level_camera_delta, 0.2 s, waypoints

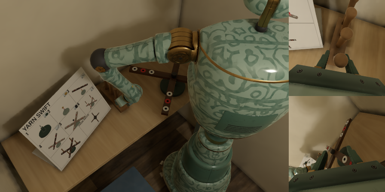R 345 1095 989, -75 23 62, 58 68 45, 62. L -123 1203 868, -36 84 40, 73 -1 68, 46. Base. Camera 1261, 0 80 60, 100 0 0

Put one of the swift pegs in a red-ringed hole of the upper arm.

R500500500 L500500500500500500460 B500500500
